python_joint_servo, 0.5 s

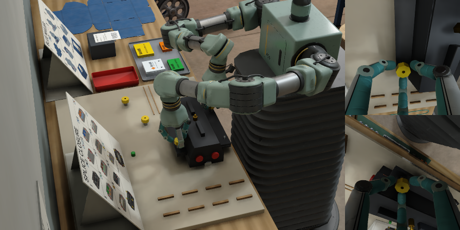R joints 80 10 -76 128 -150 139 151, 336 2 102, 11 0 -99, -1 100 0, 33, tips 0 -24 146, 20 13 146, -23 11 147. L joints 107 29 -115 93 -97 93 -121, 506 161 102, -11 0 -99, -86 -51 10, 33, tips 0 26 147, 21 -11 146, -22 -11 147. Torso joints 318. Base. Camera 844 1470 1291, -19 -76 -62, -97 26 -2
right.servo_j([1.394, 0.170, -1.333, 2.240, -2.624, 2.432, 2.642])
right.gripper.move(0.033)
right.move_thumb(0.000, -0.024, 0.146)
right.move_index(0.020, 0.013, 0.146)
right.move_middle(-0.023, 0.011, 0.147)
left.servo_j([1.874, 0.512, -2.001, 1.618, -1.701, 1.617, -2.105])
left.gripper.move(0.033)
left.move_thumb(0.000, 0.026, 0.147)
left.move_index(0.021, -0.011, 0.146)
left.move_middle(-0.022, -0.011, 0.147)
torso.move(0.318)
base.move(0.000, 0.000, 0.000)

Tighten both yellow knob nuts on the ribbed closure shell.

right.servo_j([1.528, 0.187, -1.418, 2.246, -2.402, 2.204, 2.097])
right.gripper.move(0.036)
right.move_thumb(0.000, -0.025, 0.147)
right.move_index(0.022, 0.013, 0.147)
right.move_middle(-0.023, 0.013, 0.147)
left.servo_j([1.882, 0.515, -1.972, 1.604, -1.711, 1.665, -1.453])
left.gripper.move(0.036)
left.move_thumb(0.000, 0.026, 0.146)
left.move_index(0.022, -0.012, 0.146)
left.move_middle(-0.022, -0.012, 0.147)
torso.move(0.315)
